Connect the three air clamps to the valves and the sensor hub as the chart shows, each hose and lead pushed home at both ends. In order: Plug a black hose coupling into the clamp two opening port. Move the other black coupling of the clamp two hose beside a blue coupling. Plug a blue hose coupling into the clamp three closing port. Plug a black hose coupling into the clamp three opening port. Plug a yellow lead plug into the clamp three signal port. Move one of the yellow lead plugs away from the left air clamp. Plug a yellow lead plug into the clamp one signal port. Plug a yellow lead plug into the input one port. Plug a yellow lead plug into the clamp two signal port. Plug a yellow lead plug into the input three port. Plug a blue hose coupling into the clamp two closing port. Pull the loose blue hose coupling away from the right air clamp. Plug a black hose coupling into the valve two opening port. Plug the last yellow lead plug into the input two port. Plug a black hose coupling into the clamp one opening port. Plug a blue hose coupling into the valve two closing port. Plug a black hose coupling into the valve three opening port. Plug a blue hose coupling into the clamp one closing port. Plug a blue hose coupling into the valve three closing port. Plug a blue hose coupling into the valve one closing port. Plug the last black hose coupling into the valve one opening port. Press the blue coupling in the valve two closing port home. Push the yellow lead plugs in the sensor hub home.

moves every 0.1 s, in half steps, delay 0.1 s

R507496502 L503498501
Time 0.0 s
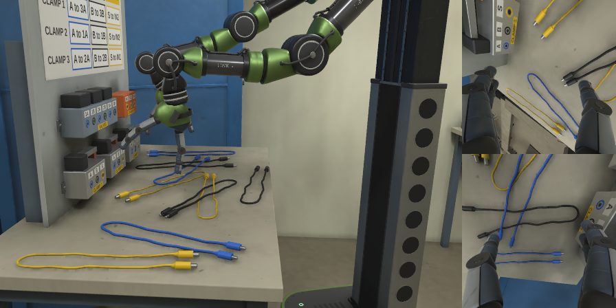C514 R446565600500600500402500479126t500425646i512574647m488574647e507478619 L450563499453588490586548519126t500575645i512426647m488426647e546500520

hold
hold
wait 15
R505496502t500501500i500499500m500499500 L504498501t500499500i500501500m500501500
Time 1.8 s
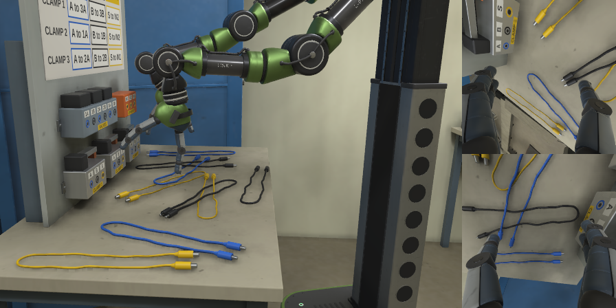C514 R446565600500600500402500479126t500425646i512574647m488574647e507478619 L450563499453588490586548519126t500575645i512426647m488426647e546500520

R503498501499500504500t500509500i500491500m500491500 L513494500t500491500i500509500m500509500
Rt500512500i500488500m500488500 L521492499499500503500t500488500i500512500m500512500
R504496501t500511500i500489500m500489500 L521494499t500489500i500511500m500511500
R507496502499500503500t500510499i500490499m500490499 L515496501t500489500i500511500m500511500
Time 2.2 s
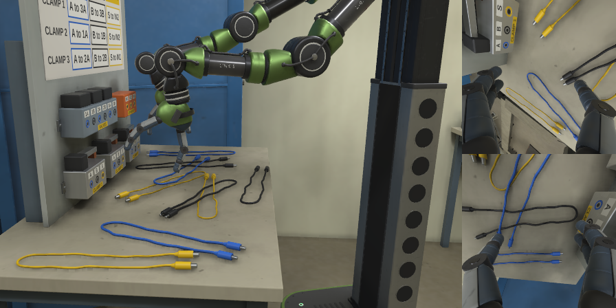C514 R445565600499600500402499479109t500436646i512562647m488562647e508479619 L452562499453587490586548518110t500564646i512437647m488437647e549502520

Rt500511500i500489500m500489500 Lt500489500i500511500m500511500
Rt500511500i500489500m500489500 Lt500489500i500511500m500511500
Rt500512500i500488500m500488500 Lt500489500i500511500m500511500
Rt500511498i500489497m500489497 Lt500489498i500511497m500511497
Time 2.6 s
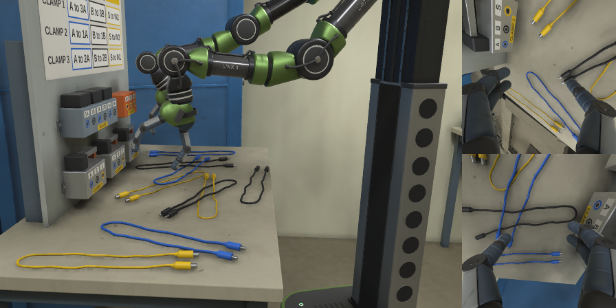C514 R445565600498600500402498479084t500449646i512550647m488550647e509481619 L453562499452587490585549518085t500552646i512450647m488450647e549503520

Rt500511493i500489492m500489492 Lt500489494i500511493m500511493
Rt500512487i500488486m500488486 Lt500488488i500512487m500512487
Rt500512486i500488487m500488487 L505496502t500488485i500512486m500512486
Rt500511490i500489491m500489491 Lt500489489i500511490m500511490
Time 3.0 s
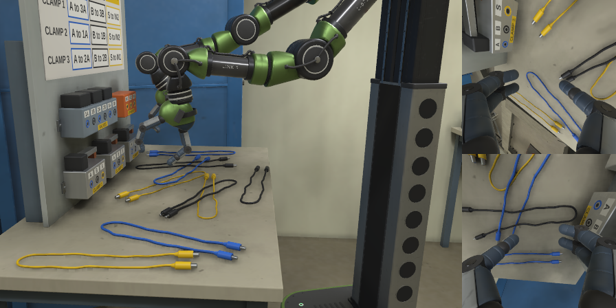C514 R445565600498600500402498479053t500464635i512534635m488534635e509481619 L453562499452587490585549518054t500536635i512466635m488466635e549503520

Rt500511495i500489496m500489496 L505496502t500489494i500511495m500511495
Rt500510498i500490499m500490499 Lt500490498i500510499m500510499
Rt500506499i500494499m500494499 Lt500494500i500505500m500505500
Rt500501499i500499499m500499499 Lt500495500i500504500m500504500
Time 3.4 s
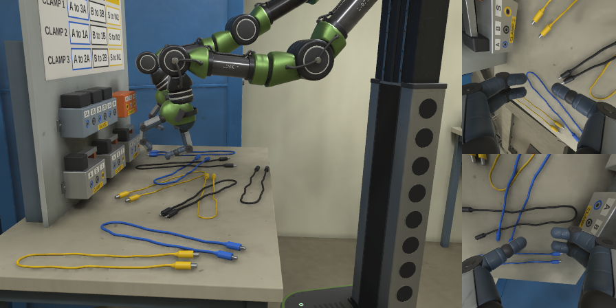C514 R445565600498600500402498479030t500476630i512522631m488522631e509481619 L453562499452587490585549518031t500525630i512477631m488477631e550503520

Rt500505497i500496498m500496498 Lt500494497i500504498m500504498
Rt500502500i500499500m500499500 Lt500499500i500501500m500501500
R501500504499498503500t500505498i500496499m500496499 L508496499t500500501i500501500m500501500
R495506510497494510500t500509496i500493498m500493498 L517494500501500502500t500501501
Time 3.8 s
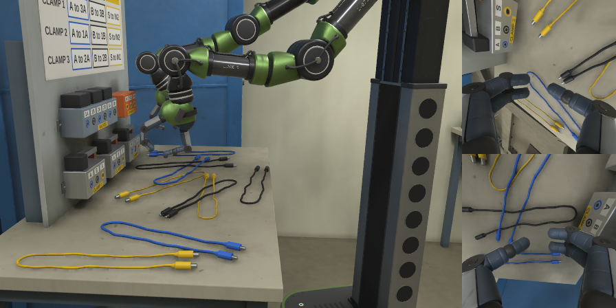C514 R445565600498600499402498479025t500479628i512520630m488520630e509481619 L453562499452587490585549518026t500522629i512479630m488479630e550503520

R487516524492488520500t500499501i500501501m500501501 L535488498499500504500
R483528540489478534500 L557484498498500507500
R484534561487466545500i500504502m500504502 L582480496495504508500
R492536582490454555500 L603480490491510512500
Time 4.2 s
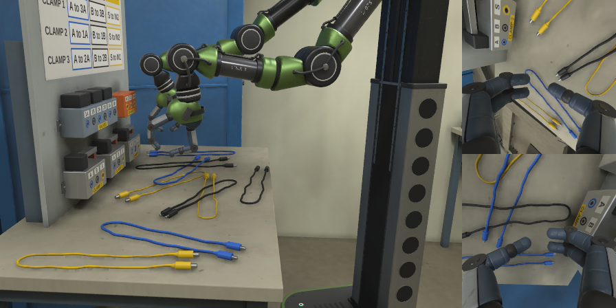C514 R442569605483598493407482469025t500479629i512520630m488520630e518494624 L460560499450586489584551518026t500522629i512479630m488479630e558509522

R509530601496446559500 L621484481485522512500
R535520613503440556500 L634492470479534512500
R563506622512438551500 L644500462469546509500
R588496625522438543500 L649506454463556505500
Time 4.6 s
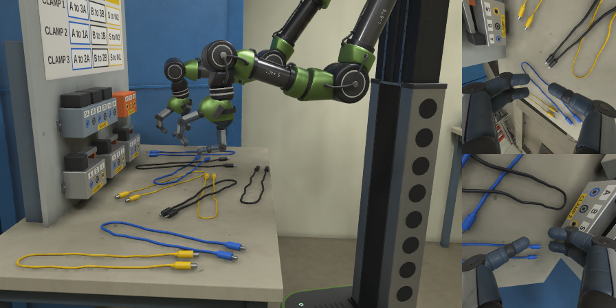C514 R444573622458589482431456443026t500478629i512521631m488521631e541514634 L481558495442581489581558498026t500522629i512479630m488479630e580520525

R607488623529440534500 L651510452457562499500
R620482618534442524500 L650510450455566493500
R626478612540446515500 L646512451454566485500
R632476605541452508500 L642512452453564477500
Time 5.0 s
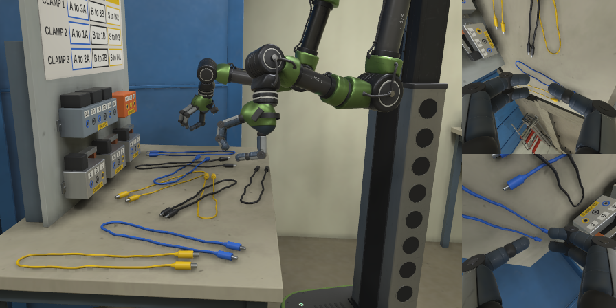C514 R462571641450585481461459417026t500478629i512521631m488521631e569523641 L505559487440580492574551457026t500522629i512479630m488479630e603524531

R634474600545456501500 L639512454453562470500
R639470594545458494500 L635512455453560466500
R634468587543462491500 L625510457457556463500
R624470576540468487500 L612508461460548461500
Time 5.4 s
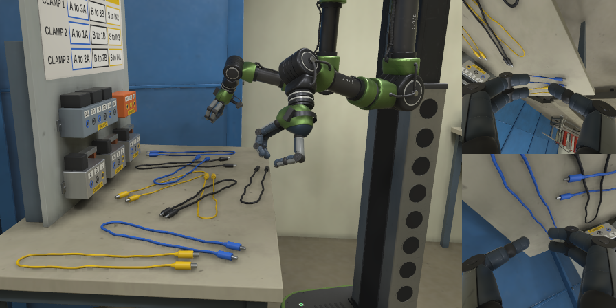C514 R484566657455589491484481403026t500478629i512521631m488521631e592524641 L527561479452587490559524423026t500522629i512479630m488479630e618524539

R601476561534476488500 L589506470467538467500
R576482545526482490500 L566506478475528473500
R549488529517488494500 L542504487483516483500
L523502492492508490500
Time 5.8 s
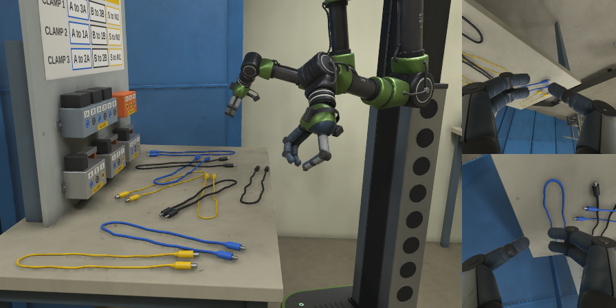C514 R499563666460592500495498400026t500478629i512521631m488521631e605523639 L540562475464592484546502411026t500522629i512479630m488479630e625523543

hold
hold
hold
hold
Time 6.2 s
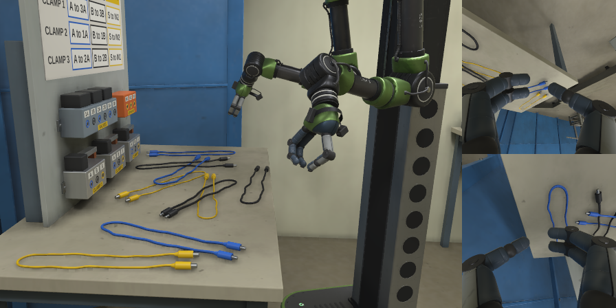C514 R500562667461592501496500400026t500478629i512521631m488521631e606522639 L541563474466592483545500411026t500522629i512479630m488479630e626522543

hold
hold
R503498501 L500500500
hold
hold
L501500502
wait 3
R503500486500496500500 L505504496503494501500
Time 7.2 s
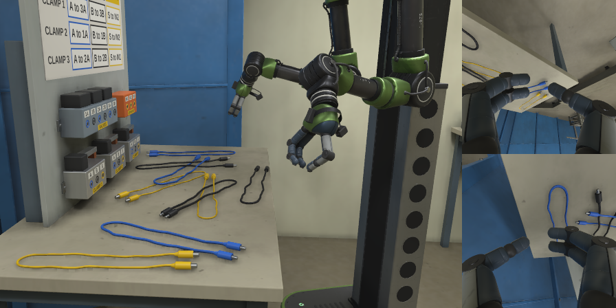C514 R500562667461592501496500400026t500478629i512521631m488521631e606522639 L541563474466592483545500411026t500522629i512479630m488479630e625523543

R504500469500490500500 L507508491505486502500
R505500437500480500500 L512516481510472503500
R503498409500470500500 L518524474513460502500
R505500379500460500500 L523532464518446502500
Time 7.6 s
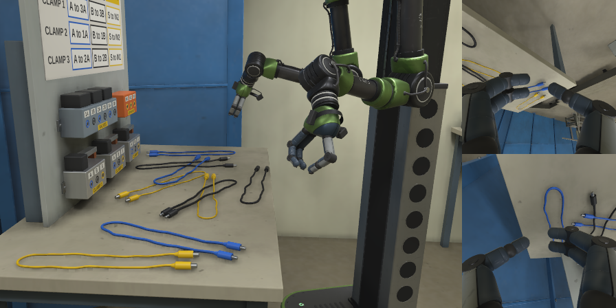C514 R500562661461592499503500400026t500478629i512521631m488521631e608522641 L542565473466593483553504415026t500522629i512479630m488479630e623523543

R504500358500454500500 L528540460520436501500
R505502345500448500500 L529544456520428501500
R505500343498448501500 L530544455518426498500
R506502353498450501500 L530544455516426496500
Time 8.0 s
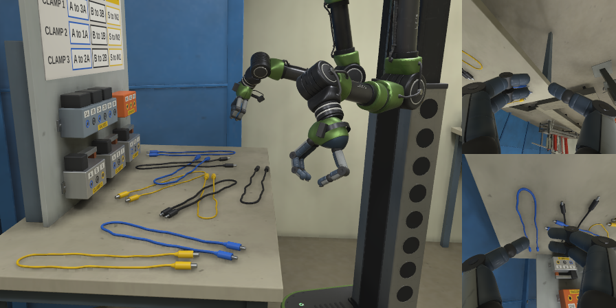C514 R500563638463592490528501404026t500478629i512521631m488521631e609521648 L546571466471594482579512440026t500522629i512479630m488479630e615524538

R504500371498456501500 L530542455514426493500
R504500399498466501500 L528540460512432493500
R504500428497476499500 L523534464510440492500
R502500459497486499500 L519526472506454494500
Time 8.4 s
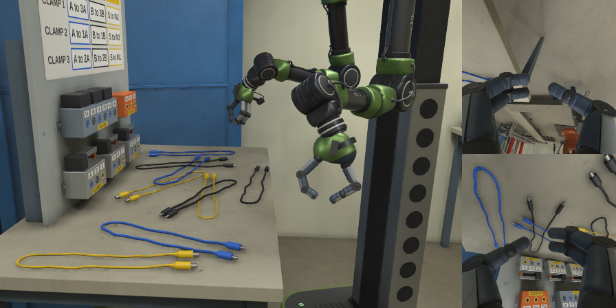C514 R501563618466592482549501413026t500478629i512521631m488521631e605522652 L551578459482596480596513477026t500522629i512479630m488479630e607525532

L514516480504468494500
L509508490503482497500
hold
hold
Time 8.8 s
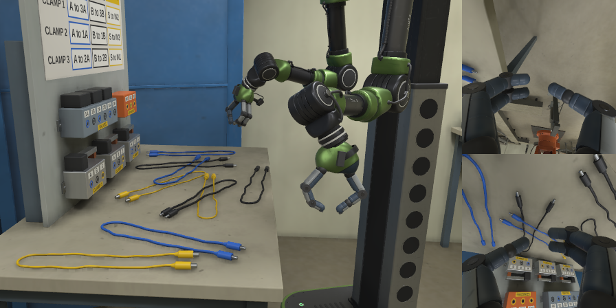C514 R501563614467592480553500415026t500478629i512521631m488521631e604522651 L553581456489597480599511495026t500522629i512479630m488479630e603524528

hold
hold
B501502494
B502505484
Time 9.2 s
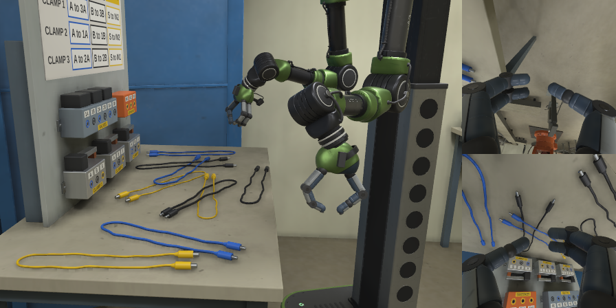C514 R501563614467592480553500415026t500478629i512521631m488521631e604522651 L552581456489597480599511495026t500522629i512479630m488479630e603524528

B503509471
B504513460
B505516449
B506519440
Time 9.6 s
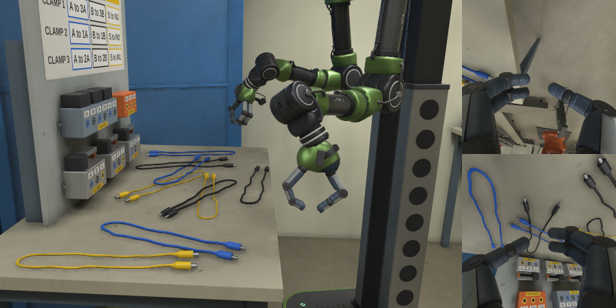C514 R503563621465592483543500410026t500478629i512521631m488521631e610522647 L537581458487597481598511485026t500522629i512479630m488479630e595524525

B507521432
B508524426
B509525421
B509525418
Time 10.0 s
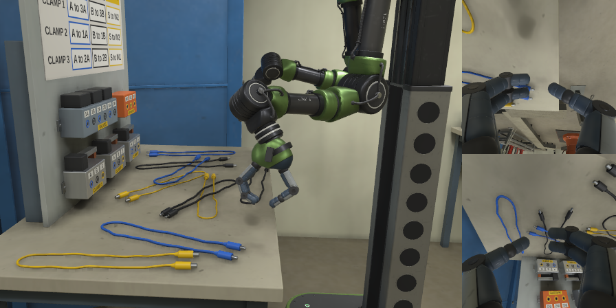C514 R511563634462592491524500403026t500478629i512521631m488521631e620522637 L510581468483597485593511465026t500522629i512479630m488479630e581524520

L502500499 B509525417
B509525419
B509525422
B508523426
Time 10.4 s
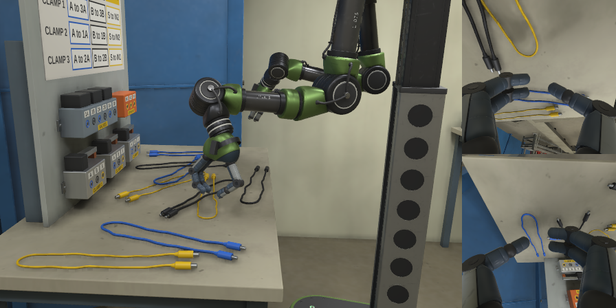C514 R521563647461592500501500400026t500478629i512521631m488521631e629522625 L483582484480597489582511444026t500522629i512479630m488479630e563524520

B507521433
B507518441
B506516451
B504512461
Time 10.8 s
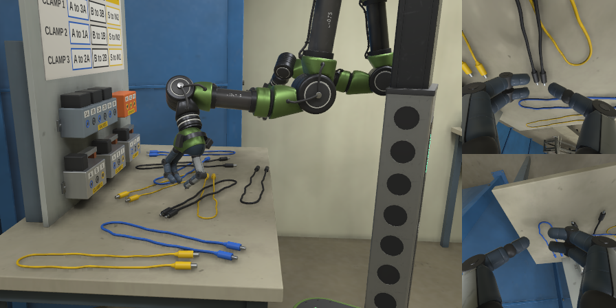C514 R531563654462592506483500401026t500478629i512521631m488521631e633522614 L465582501479597493571510431026t500522629i512479630m488479630e550524522

B502508473
B501504485
hold
hold
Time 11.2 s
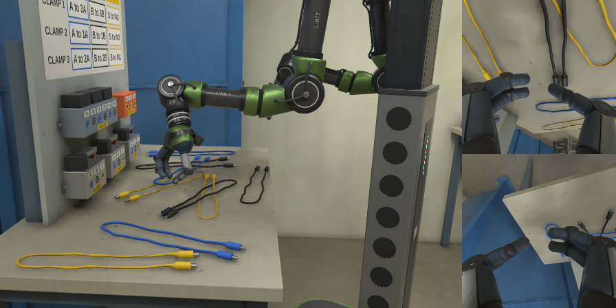C514 R534563656462592508478500402026t500478629i512521631m488521631e634522610 L460582507478597494568511427026t500522629i512479630m488479630e547524523

hold
hold
hold
hold
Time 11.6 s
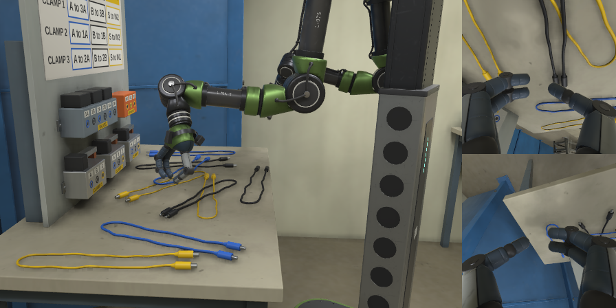C514 R534563656462592508478500402026t500478629i512521631m488521631e634522611 L460582507478597494568511427026t500522629i512479630m488479630e547524523

hold
hold
R502494499 L502494499
R502480499e500482500 L502480499e500482500
R502462499e500464500 L502462499e500464500
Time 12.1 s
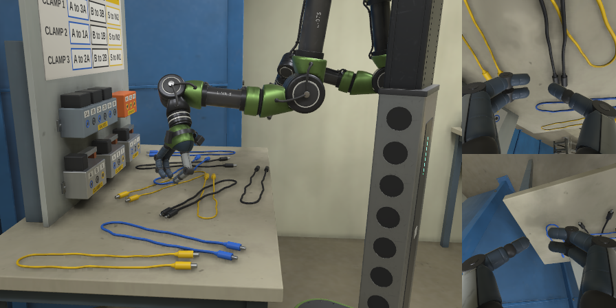C514 R534562656462592508478500402026t500478629i512521631m488521631e634522611 L460581507478597494568511427026t500522629i512479630m488479630e547524523

R502446499e500448500 L502446499e500448500
R504442499e500444500 L502442499e500444500
R504448499e500444500 L504446499e500444500
R503464501e500458500 L503462501e500458500
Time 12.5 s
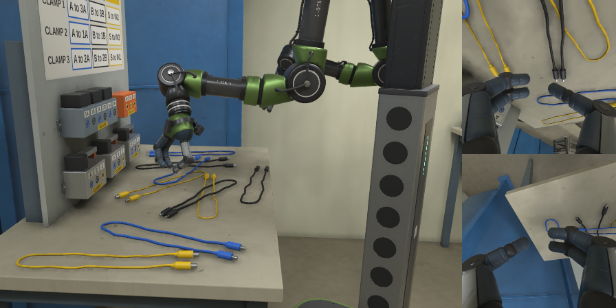C514 R534553656462592508478500402026t500478629i512521631m488521631e634513611 L460572507478597494568511427026t500522629i512479630m488479630e547515523

hold
hold
L502498499
hold
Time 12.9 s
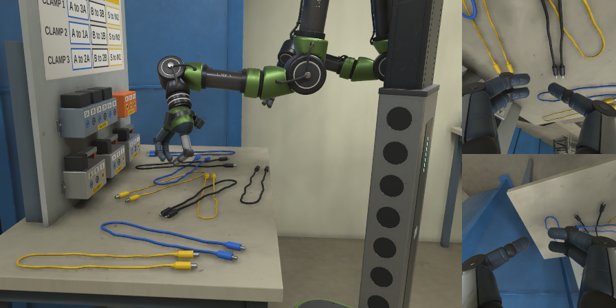C514 R534551656462592508478500402026t500478629i512521631m488521631e634510611 L460570507478597494568511427026t500522629i512479630m488479630e547512523

hold
L502506493499494498500
L502518487499486496500
L500538477496474495500
L499554468495464493500
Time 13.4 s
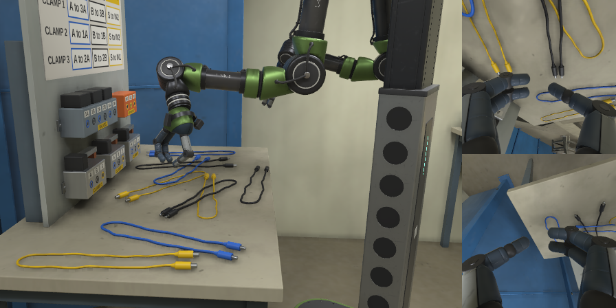C514 R534551656462592508478500402026t500478629i512521631m488521631e634510611 L460572506479598492571509430026t500522629i512479630m488479630e545512523

L498570458494458489500
L496576455494456489500
L495572457492464490500
L496560465494474494500
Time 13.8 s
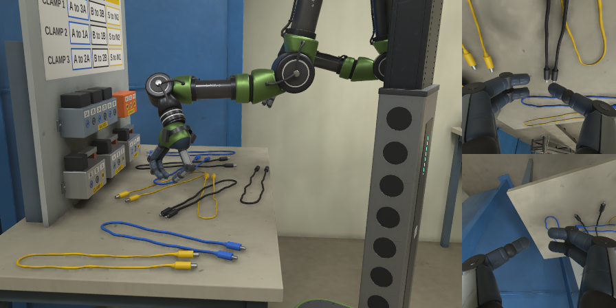C514 R534551656462592508478500402026t500478629i512521631m488521631e634510611 L459583499487598485585503448026t500522629i512479630m488479630e535511522

R504498499 L497542475497484497500
L498528484
hold
L501504497500500500500
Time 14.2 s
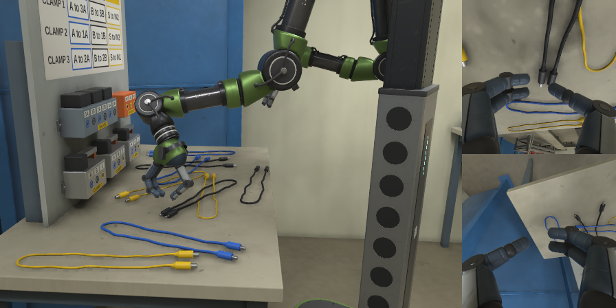C514 R534551656462592508478500402026t500478629i512521631m488521631e634510611 L459590495491598482590500456026t500522629i512479630m488479630e530509521

hold
hold
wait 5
L500502500
L500506500
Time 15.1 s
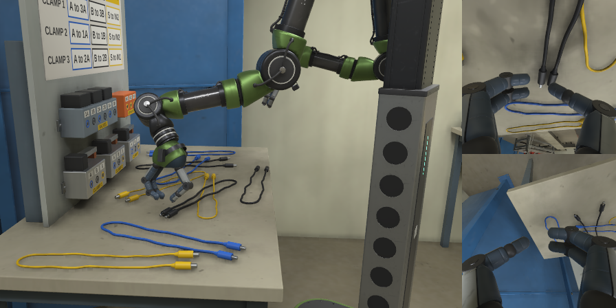C514 R534551656462592508478500402026t500478629i512521631m488521631e634510611 L459591495491598482590500456026t500522629i512479630m488479630e529509521

L496512499
L494516500
L490520502
L488520502
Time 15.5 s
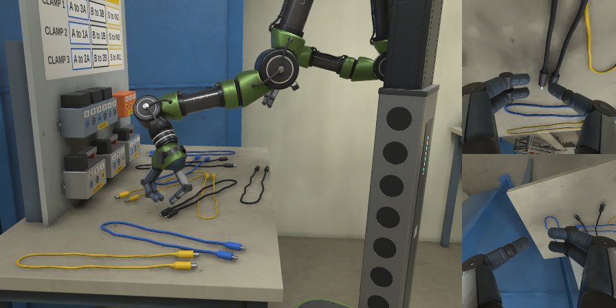C514 R534551656462592508478500402026t500478629i512521631m488521631e634510611 L458593495491598482590500456026t500522629i512479630m488479630e527509520

L489520504
L489514504
L491510503
L495506504
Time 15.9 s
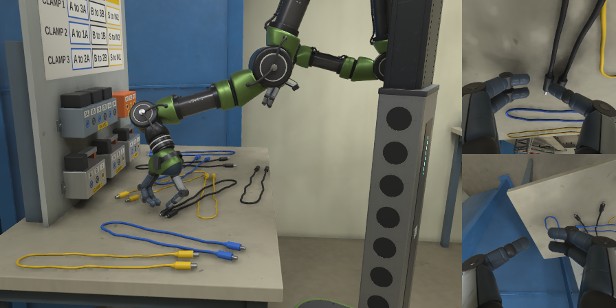C514 R534551656462592508478500402026t500478629i512521631m488521631e634510611 L455596495491598482590500456026t500522629i512479630m488479630e523507520

hold
hold
hold
L500500500t500500501
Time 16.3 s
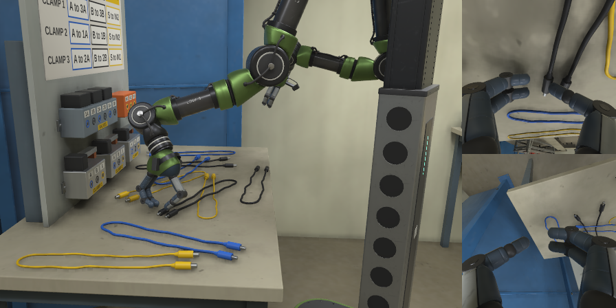C514 R534551656462592508478500402026t500478629i512521631m488521631e634510611 L455597496491598482590500456026t500522629i512479630m488479630e522507520

hold
hold
hold
L502502499
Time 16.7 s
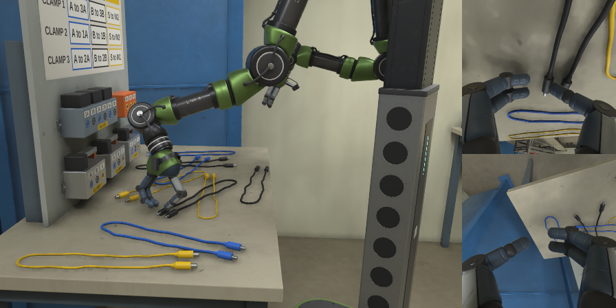C514 R534551656462592508478500402026t500478629i512521631m488521631e634510611 L455597496491598482590500456026t500522630i512479630m488479630e522507520

L502504499
L502506499
L502508499
L500510500
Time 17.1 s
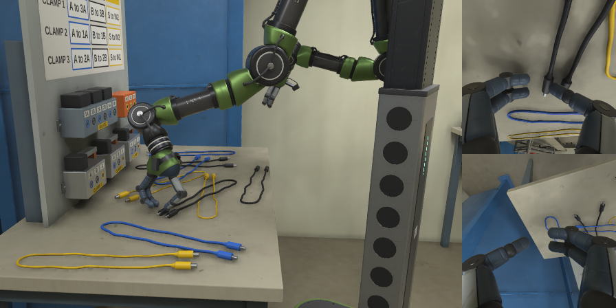C514 R534551656462592508478500402026t500478629i512521631m488521631e634510611 L455597496492598482590500456026t500522629i512479630m488479630e522507520

L502498499500500500500
L500498500
hold
hold
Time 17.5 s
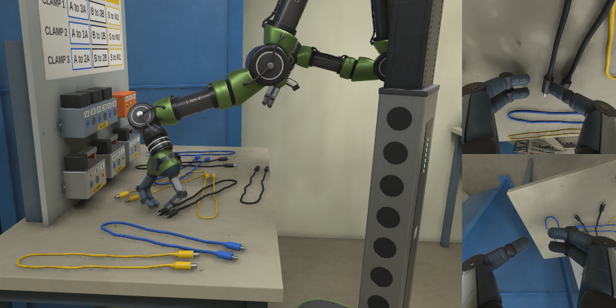C514 R534551656462592508478500402026t500478629i512521631m488521631e634510611 L455597496492598482590499456026t500522629i512479630m488479630e522507520

hold
hold
L503498503
L506496504501500502500
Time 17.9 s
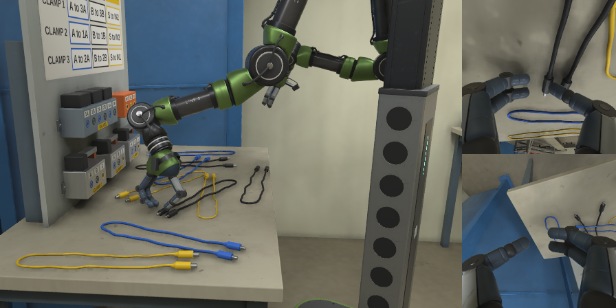C514 R534551656462592508478500402026t500478629i512521631m488521631e634510611 L455597496492598482590499456026t500522630i512479630m488479630e522507520

L508496505
L513496502
L513496500
L510500498t500495499i500504500m500504500
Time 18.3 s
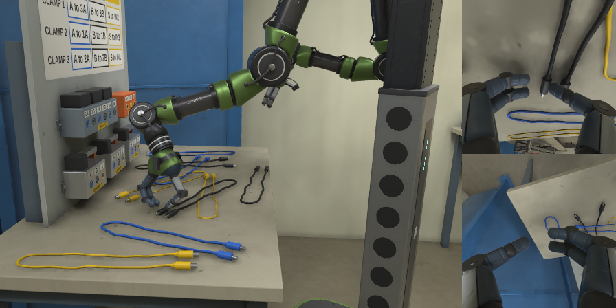C514 R534551656462592508478500402026t500478629i512521631m488521631e634510611 L455596496491598482590500456026t500522630i512479630m488479630e524508521

L508504497i500505500m500505500
Lt500495499
L502504499t500495500i500505500m500505500
Lt500496500i500505500m500505500
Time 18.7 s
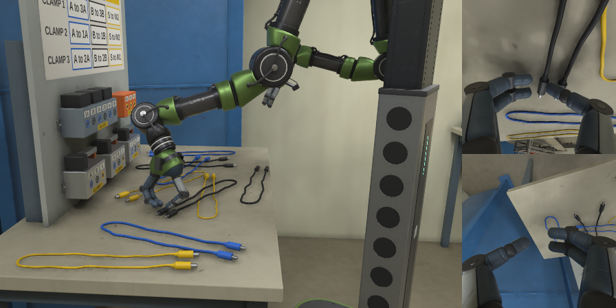C514 R534551656462592508478500402026t500478629i512521631m488521631e634510611 L456597496491598482590500456017t500517629i512484630m488484630e525508521

L503502501t500501500i500505500m500505500
Li500505500m500505500
L502500499i500505500m500505500
Li500505500m500505500
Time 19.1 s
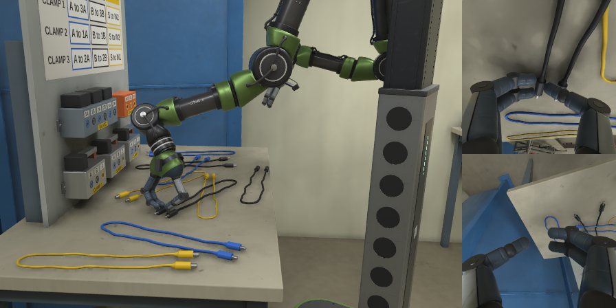C514 R534551656462592508478500402026t500478629i512521631m488521631e634510611 L456597496491598482590500456011t500517629i512489630m488489630e524508521

Li500505500m500505500
Li500505500m500499500
Lt500495498i500502498m500502498
Lt500490495i500504496m500505496
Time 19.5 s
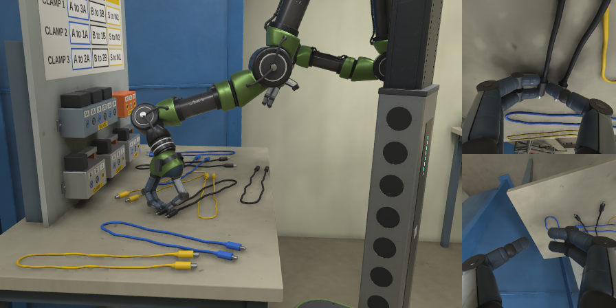C514 R534551656462592508478500402026t500478629i512521631m488521631e634510611 L456597496491598482590500456008t500518629i512494631m488492630e524508521

Lt500488493i500507494m500508495
Lt500491495i500507495m500506497
Lt500491495i500509494m500506498
Lt500490495i500510494
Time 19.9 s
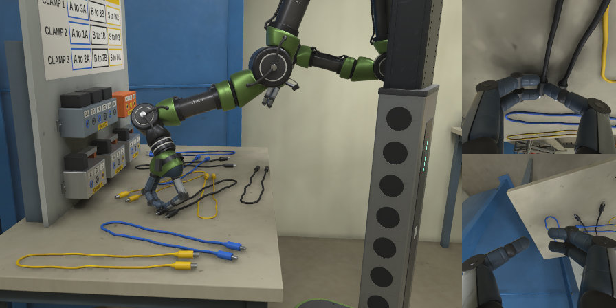C514 R534551656462592508478500402026t500478629i512521631m488521631e634510611 L456597496491598482590500456004t500515628i512492630m488494628e524508521

hold
hold
L503496501t500495497i500505497m500503499
L503494501t500500499i500500499m500500499
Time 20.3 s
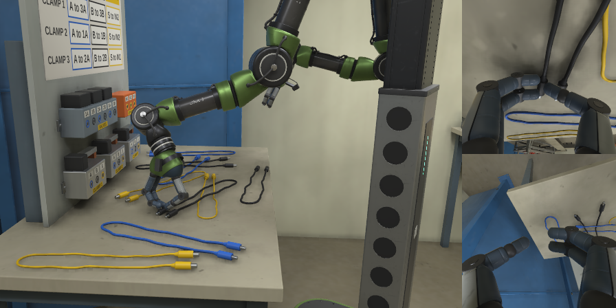C514 R534551656462592508478500402026t500478629i512521631m488521631e634510611 L456597496491598482590500456004t500515628i512493630m488495628e524508521

Lt500502500i500498500m500498500
Lt500503500i500497500m500496500
Lt500507500i500492500m500491501
L503496501t500508501i500488500m500487502
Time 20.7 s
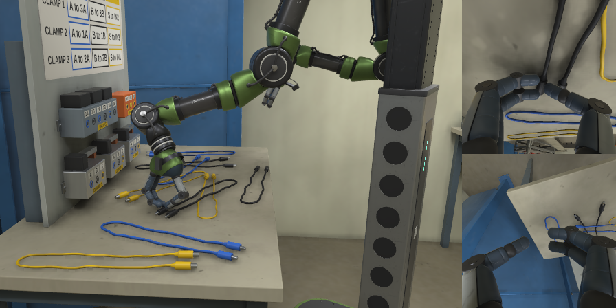C514 R534551656462592508478500402026t500478629i512521631m488521631e634510611 L456597496491598482590500456008t500517628i512491630m488493628e525508521

L503494501t500504501m500488502
L503492501
L502486499m500496501
L502480499
